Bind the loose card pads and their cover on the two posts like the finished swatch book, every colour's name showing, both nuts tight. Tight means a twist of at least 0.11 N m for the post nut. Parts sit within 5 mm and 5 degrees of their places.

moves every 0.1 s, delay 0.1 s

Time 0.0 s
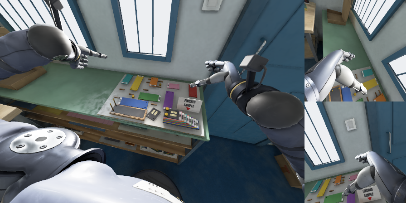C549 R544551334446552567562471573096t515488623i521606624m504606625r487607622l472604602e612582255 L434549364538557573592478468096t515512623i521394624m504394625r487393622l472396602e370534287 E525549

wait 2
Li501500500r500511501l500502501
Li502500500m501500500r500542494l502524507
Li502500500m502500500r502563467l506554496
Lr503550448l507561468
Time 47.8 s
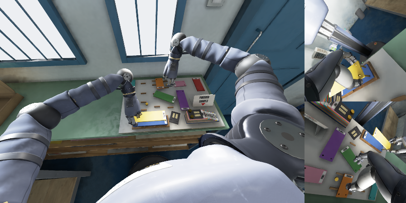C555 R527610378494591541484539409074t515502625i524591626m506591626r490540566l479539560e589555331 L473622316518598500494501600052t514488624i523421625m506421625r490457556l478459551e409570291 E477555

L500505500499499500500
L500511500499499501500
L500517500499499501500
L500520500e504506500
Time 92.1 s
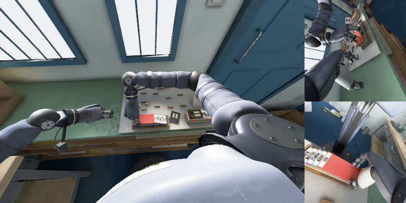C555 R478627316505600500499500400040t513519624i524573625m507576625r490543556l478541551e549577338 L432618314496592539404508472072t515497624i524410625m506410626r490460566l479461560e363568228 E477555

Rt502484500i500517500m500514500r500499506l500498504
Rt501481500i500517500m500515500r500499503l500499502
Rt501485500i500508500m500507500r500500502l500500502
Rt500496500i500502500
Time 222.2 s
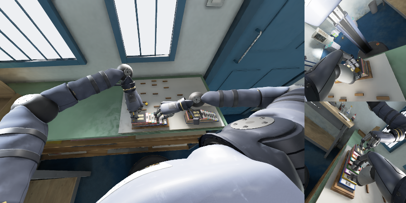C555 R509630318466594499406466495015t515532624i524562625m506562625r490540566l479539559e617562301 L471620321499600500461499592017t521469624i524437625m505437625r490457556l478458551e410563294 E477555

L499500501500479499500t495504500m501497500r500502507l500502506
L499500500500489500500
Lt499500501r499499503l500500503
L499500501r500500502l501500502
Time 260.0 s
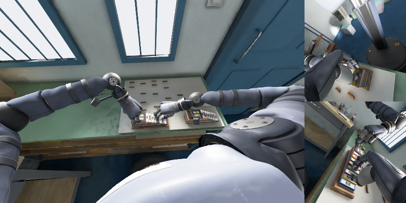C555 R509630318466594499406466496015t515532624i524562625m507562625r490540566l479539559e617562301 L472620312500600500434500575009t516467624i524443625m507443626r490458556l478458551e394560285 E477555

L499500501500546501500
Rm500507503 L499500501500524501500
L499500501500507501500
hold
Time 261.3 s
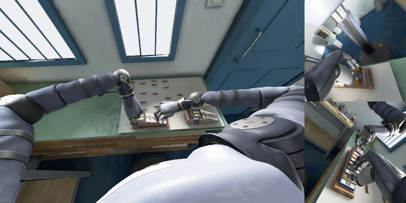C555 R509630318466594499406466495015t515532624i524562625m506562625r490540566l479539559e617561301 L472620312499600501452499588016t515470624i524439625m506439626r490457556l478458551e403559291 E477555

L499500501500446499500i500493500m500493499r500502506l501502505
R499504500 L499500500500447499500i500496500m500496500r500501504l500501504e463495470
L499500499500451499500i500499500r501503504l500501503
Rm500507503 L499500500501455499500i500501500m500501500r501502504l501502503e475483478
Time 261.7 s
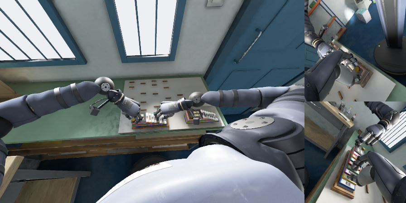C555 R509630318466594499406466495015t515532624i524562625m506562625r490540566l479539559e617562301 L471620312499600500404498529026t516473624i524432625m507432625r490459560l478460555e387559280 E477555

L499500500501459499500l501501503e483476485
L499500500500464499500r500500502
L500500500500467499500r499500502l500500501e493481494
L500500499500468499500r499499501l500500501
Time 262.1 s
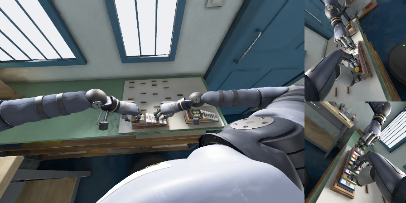C555 R509630318466594499406466495015t515532624i524562625m506562625r490540566l479539559e617562301 L471620312499600500404499471025t516473624i524433625m507433625r491461564l479461558e380551274 E477555

L499500499500467499500r500499501l500500501
L499500499500464499500r500499501
L499500500500462500500
L499500501501456500500
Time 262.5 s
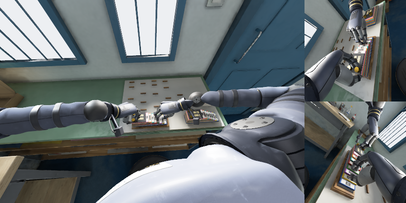C555 R509630318466594499406466495015t515532624i524562625m506562625r490540566l479539559e617562301 L471620311500600500430500428025t516473624i524433625m507433625r490460566l478461559e378553272 E477555

L500501501501449500500t499500501e523532518
Rm501507503 L500501502500446500500
L499501502500449500500
L499501501500468500500e528517518
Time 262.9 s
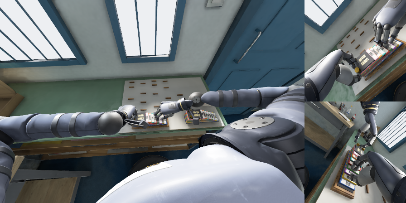C555 R509630318466594499406466495015t515532624i524562625m506562625r490540566l479539559e617562301 L471620312501600500496500400025t515474625i524433625m507434625r490460566l478461559e387567278 E477555

L500501500500488501500
R499504499 L499501500
Rm500506503
Rm500507504 Lt500495500i500504500m500504500
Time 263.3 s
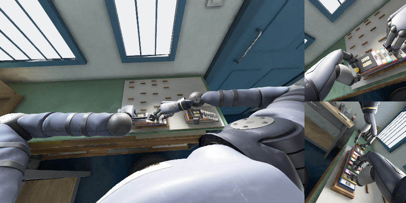C555 R509630318466594499406466495015t515532624i524562625m507562625r490540566l479539559e617562301 L472620312500600501516501401025t515473625i524433625m507434625r490460566l478461559e394571282 E477555

L499501501499501500500t500494500i500505500m500505500
Lt500494500i500505500m500505500
L499500501499501500500t500494500i500505500m500505500
Rm501507503 L499500501t500499499i500505500m500505500
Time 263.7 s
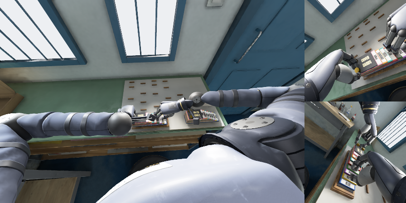C555 R509630318466594499406466495015t515532624i524562625m506561626r490540566l479539559e617562301 L472620312500600500515500401015t515469625i524438625m507439625r490460566l478461559e394571282 E477555

L499500501500502500500t500500499i500505500m500505500
R500504500 L499500501500503500500t500495499i500501500m500501500
L499500500500510500500t501488497i499503498m500502498r500500499
L499501500500521500500t502481495i498505498m499504497r500500497l501499498
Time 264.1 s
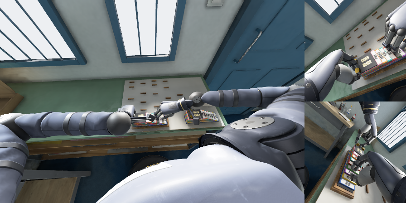C555 R509630318466594499406466495015t515532624i524562625m507562626r490540566l479539559e617561301 L472620312500600500510500401012t515469625i524441626m507442626r490460566l478461559e393570282 E477555

R499504499 L499501501500536500500t502482494i498507497m499506497e472480481
L499500501499548500500t501482494i498508497r500500497l501499497
L499500501499551500500t501482494i499509497m500506497r500500497
L500500500499549499500l500500498e483462489
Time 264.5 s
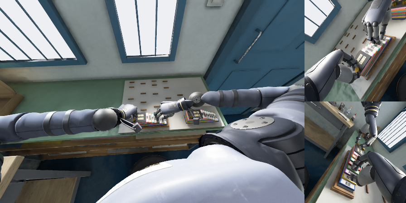C555 R509630318466594499406466496015t515532624i524562625m507562626r490540566l479539559e617562301 L471620312498600499455498411009t516465624i523440625m506442625r490460563l479460556e383563275 E477555

L500500500500543498500r500500497l500500498e493458498
L500500501500536498500
Rm500508502 L500500500499532499500m500507497r500499497l500499498
L499500501500531500500
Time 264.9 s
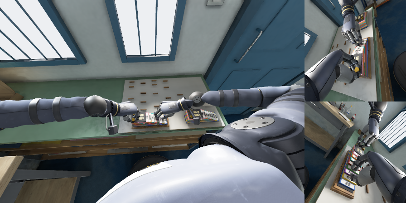C555 R509629318466594499406466496015t515532624i524562625m507562626r490540566l479539559e617561301 L471619312499600499412499452009t515465624i524441625m506442624r490460560l479460554e380546273 E477555

L500500501500531500500r500499498l500499498e503512504
L500500501500532499500e502532502
Rm500506503 L499500500499533499500r500499498l500499498e504540502
L499500500499539500500
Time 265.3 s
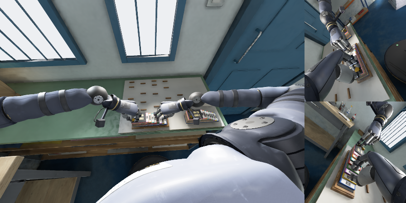C555 R509630318466594499406466495015t515532624i524562625m506562625r490540566l479539559e617561301 L472620312499600500400499497009t515465624i525441625m506442624r490459557l478459552e381550275 E477555

R499504500 L499501500499548500500
L500501500500554500500t500486496m500506498r499499499
L499501499500556500500t501484495
L499501499499556500500t501483494i497510496m500507497e542500529
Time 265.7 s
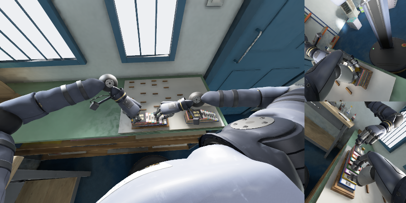C555 R509630318466594499406466495015t515532624i524562625m506562625r490540566l479539559e617562301 L472620312499600500423500564009t514465625i525441625m506442625r490458556l478458551e391560283 E477555

L499501500499556500500t502483494r500499500e543493527
L498500500500541500500i498509497e531488519
R499503500m501506503 L498500500500519501500
hold
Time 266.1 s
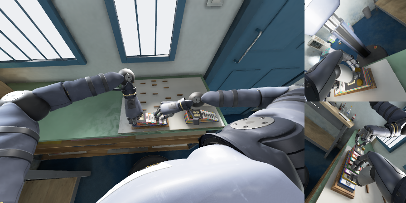C555 R509630318466594499406466495015t515532624i524562625m506562625r490540566l479539559e617562301 L471620312500600499480501598009t514465625i524441625m506442625r490457556l478458551e407558293 E477555

hold
R499504499m500506503 Lt502484494
L497500499501499500500t501492498i499504499m500503499
L497501499501496500500t501500500i500499500m500499500
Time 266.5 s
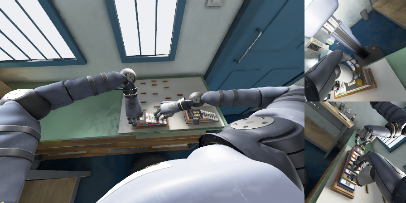C555 R509630318466594499406466495015t515532624i524562625m506562625r490540566l479539559e617562301 L472620312499600499481501598009t514466624i524441625m506442625r490457556l478458551e409557294 E477555

L497501500501482500500t500501500i500498500m500498500
L497501500501467500500t500502500i500497500m500497500
R499505500 L497501500501456500500t501503500i500496500m500496500e465503479
L498500500500449499500t501506500i500494500m500493500r500502502l500501502e460497474
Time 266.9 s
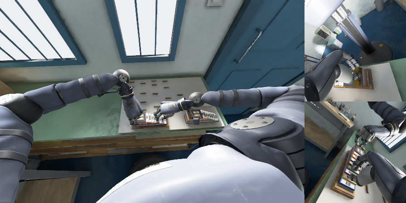C555 R509630318466594499406466495015t515532624i524562625m506562625r490540566l479539559e617562301 L471620312499600500451499587014t513468625i524439625m506439625r490457556l478458551e403559291 E477555

L499500500500445499500m500493500r500501504l500501503
L499500501500445499500t501503500m500497500r500502507l501502506
R499504500 L499499501501450499500l501501504e470491473
L499499501501455499500r500500504
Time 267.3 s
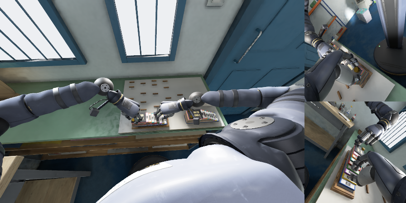C555 R509630318466594499406466495015t515532624i524562625m506562625r490540566l479539559e617562301 L471620312499600500404499528025t515473625i524433625m506433625r490459561l478460555e387557280 E477555

L500500500501458499500r500500502l500500502e484479485
L500499500500462499500r500500502
L500499500500466499500l500500502e492496491
L499500499500466499500r500500502
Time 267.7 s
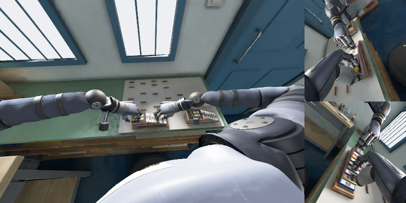C555 R509630318466594499406466495015t515532624i524562625m506562625r490540566l479539559e617562301 L471620312499600500405499469025t515474625i524433625m506433625r490459564l478460558e380550274 E477555

L499500499500464499500r500501501
R499505500 L499500500501462499500l501501501
L500500500501458500500
L500500501501452500500
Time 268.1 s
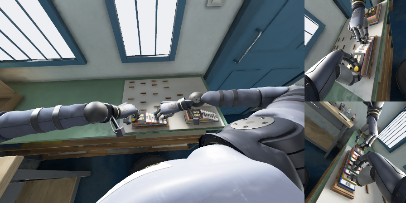C555 R509630318466594499406466495015t515532624i524562625m506561625r490540566l479539559e617562301 L471620311499600500435500424025t515474625i524433625m506433625r490460566l479461559e378556271 E477555

R500505500 L500500502500448500500
Rt500500501 L500501502500446500500e539530528
Rm501507503 L500501501500455500500
L500500501500476501500
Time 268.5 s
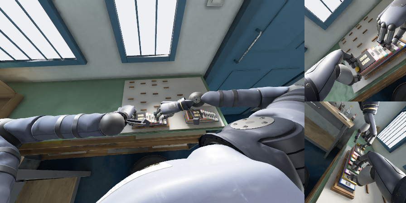C555 R509630318466594499406466495015t515532624i524562625m506562625r490540566l479539559e617562301 L471620311501600500504500400025t515474625i524433625m506434625r490460566l479461559e389571278 E477555

hold
hold
hold
Rt500500499 L500501501t500493499i500505500m500504500
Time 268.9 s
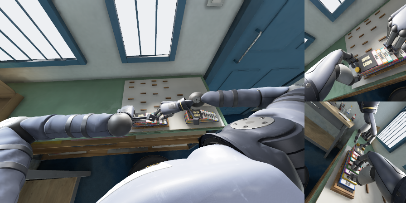C555 R509630318466594499406466495015t515532625i524562625m507562625r490540566l479539559e617562301 L471620311500600500516500401025t515474625i524433625m506433625r490460566l479461559e394574281 E477555

R499504499 L501502502499501500500
L500501502499502500500t500494500i499506500m500505500
L499500501500502500500t500499500i499506500m500505500
L499500500t500501500i500506500m500505500
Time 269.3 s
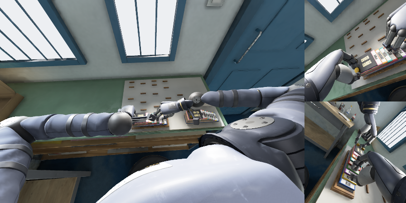C555 R509630318466594499406466496015t515532624i524562625m507562625r490540566l479539559e617562301 L471620312499600500515500401015t515469625i524439626m506438625r490460566l479461559e394574281 E477555

L499501500500503500500i500506500m500505500
Rm500507503 L500501500500510500500i500500499m500505500
L499501500500520500500t501495499i499503499m500501500
L499501499499536500500t501488497i499506498m500503498r500499498l500500498e471479482
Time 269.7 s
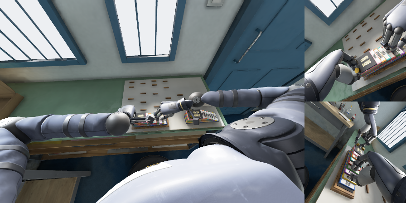C555 R509630318466594499406466496015t515532624i524562625m506562625r490540566l479539559e617562301 L472620312499600500504500400012t515470625i524442626m506443626r490460566l479461559e392573280 E477555

L499500499499549499500t501483495i498510497m500505497r500500497
L499501499499551499500t501483495i498511496m500506497r500500497l501500497e471468479
R499505500 L500501499500549499500r500500497e483461490
Rt500500501m500508504 L500501499500543499500t500485495i498512496r500500497l501499497
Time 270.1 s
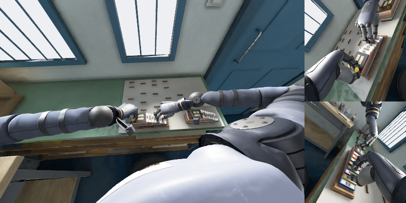C555 R509630318466594499406466495015t515532624i524562625m506561625r490540566l479539559e617562301 L472620312499600500440499420009t516466624i524442626m506443625r490460563l479461557e381562272 E477555

L499500500499537499500t501485495m499507496r500500497
L499500500499533499500i497510496r500500497l500500498
L499501500500532499500i497510496r500499497l500500498
L499500501500532500500e504506505
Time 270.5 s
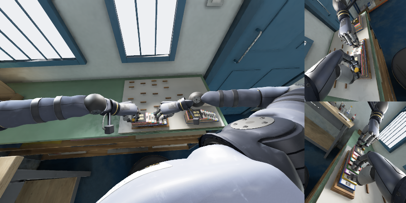C555 R509630318466594499406466495015t515532625i524562625m506562625r490540566l479539559e617562301 L472620312499600500407499463009t515466624i524443626m505443625r490460559l479460554e379548273 E477555

R500504500m501508503 L499500501500533500500e505526504
L499500501499535500500r500499498l500499499e508537505
R499505500 L498500501499542500500
L499501501500550500500
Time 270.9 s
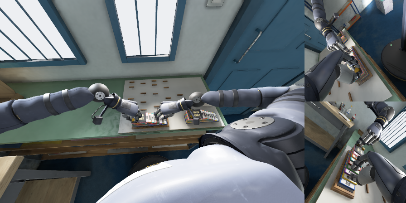C555 R509630318466594499406466495015t515532625i524562625m506562625r490540566l479539559e617561301 L472620312499600500401499513009t515466624i524443626m505443624r490459557l479460552e382556275 E477555

L499501500500555500500r499499499l500499499
L499500500500556500500
Rt500500499 L499500501500556500500e542498529
L499501500500554500500e541488527
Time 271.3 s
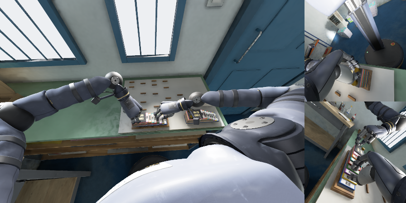C555 R509630318466594499406466495015t515532625i524562625m507562625r490540566l479539559e617562301 L472620312500600500441500581008t515466624i524443626m505443624r490458556l478458551e396562286 E477555

L499500500500537501500
L499500500500516501500
hold
Lt499485495m501506498r500499500
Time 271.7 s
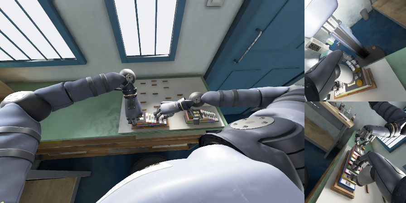C555 R509630318466594499406466495015t515532624i524562625m507562625r490540566l479539559e617562301 L471620312500600499482501598008t516467624i524443626m505443624r490458556l478458551e408559293 E477555

Lt499487496i498508497m500505498
L499500501t500494498i499503499m500502499
Rm500507503 L499500501501498500500t501500500i500499500m499500500r500501500
L499500501501486500500t501502500i500498500m500499500
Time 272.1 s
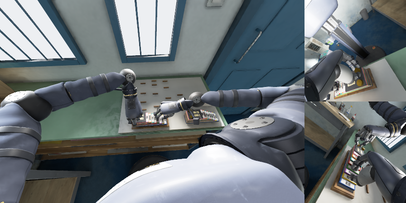C555 R509630318466594499406466495015t515532624i524562625m506562625r490540566l479539559e617562301 L472620312500600500481500598010t515467624i524443626m505442625r490457556l478458551e408559294 E477555

L499500501500470500500t501503500i500498500m500497500e479501489
R499504500 L499500501500458500500t500504500i500497500m500496500
L499500501501450500500t500505500i500492500m500493500r500500503l500501503e463501476
L499500500501447499500t500503500i500491499m501495500r500501504
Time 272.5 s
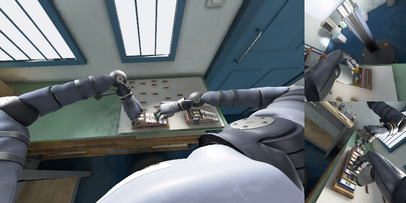C555 R509630318466594499406466495015t515532624i524562625m506562625r490540566l479539559e617562301 L472620312499600500438499578017t516471624i525439626m505438625r490458556l478458551e400559289 E477555

L498500500500447499500t500501500i499495499r500501507l501503504e462494470
L499500500500450499500i499499500m501499500l501501504
L500500500501455499500r500501504e476482479
L500500500501459499500i500501500r500500502l500500503e484475486
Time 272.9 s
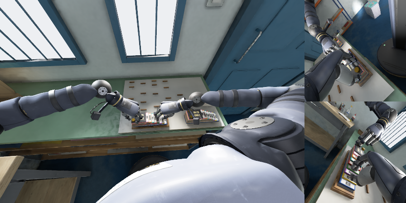C555 R509630318466594499406466495015t515532624i524562625m506562625r490540566l479539559e617562301 L472620312499600500401499514025t515473624i524432625m506434625r490459563l479461556e385557278 E477555

L499500500501464499500i500501500r500500502
Rt500500501m500507504 L499500500500468499500l500500502e494481495
L499500500500469499500r500500501
L499500499500468500500
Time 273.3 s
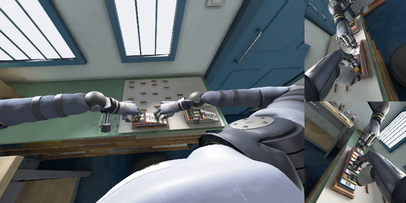C555 R509629318466594499406466495015t515532624i524562625m506562625r490540566l479539559e617561301 L471619312499600500407499462024t515473624i524433625m506434625r490460566l478461559e380547274 E477555

L499500499500465500500
L499500500500462500500
R499504500 L499500501500456499500
L500500502501450500500
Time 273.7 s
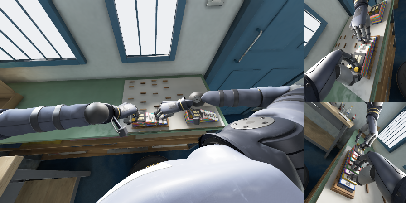C555 R509629318466594499406466495015t515532625i524562625m506562626r490540566l479539559e617561301 L471619311499600500440499420024t515473624i524433625m506434625r490460566l478461559e379554272 E477555

Rm501507503 L501500502501447500500e532531525
L501501502501447500500
L500501501500463501500m500498501
L500501500500485501500m500499501
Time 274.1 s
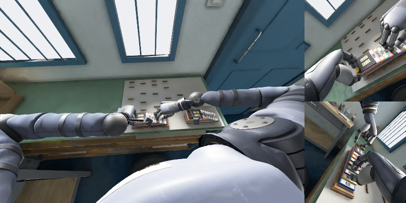C555 R509630318466594499406466495015t515532625i524562625m506562626r490540566l479539559e617562301 L472620311501600501510501400024t515473624i524433625m506434625r490460566l478461559e391568280 E477555

Rm500507502 L499501500500497501500
hold
Lt500498500i500503500m500503500
L499501501499501500500t500495500i500505500m500506500
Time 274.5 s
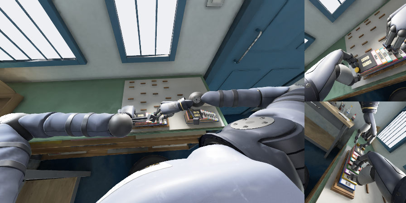C555 R509630318466594499406466495015t515532625i524562625m506562625r490540566l479539559e617562301 L472620311500600501516501401024t515473624i524434625m506433626r490460566l478461559e395571282 E477555

L499501502498501500500i500505500m500506499
Rt500500499 Lt499496500i500505500m500506499
R499504500 L499500501500501500500t499496500i500505500m500506500
L499500500500502500500t500501500i500506500
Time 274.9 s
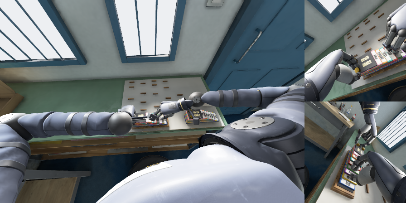C555 R509630318466594499406466495015t515532624i524562625m506562625r490540566l479539559e617562301 L472620312500600499515499401014t515469624i524440626m506440625r490460566l478461559e394571282 E477555

L499500500500502500500i500504500m500499500
L499501500500509500500t500493498i499503498m500502498e493492497
L499501500500518500500t501485496i499505497m499505497r500500497l501500498
L499500500499532500500t501483495i498508497m499507497
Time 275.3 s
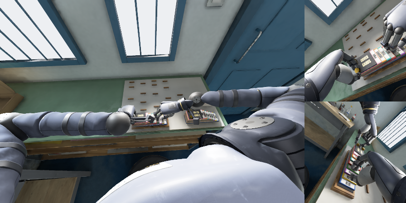C555 R509630318466594499406466495015t515532624i524562625m506562625r490540566l479539559e617562301 L471620312499600500505500400012t515468624i524442626m506442625r490460566l478461559e393569282 E477555

R499505500 L499500500499546499500t501483495i498509497m500508497r500500497l501500497e468475476
L499500500499551499500m500507497r500500497
R499504500 L500501500499550499500i498510496m500506497l501500498e480464486
Rt500500501m501507504 L500501499499545499500t499485495r500500497l500500498e491459496
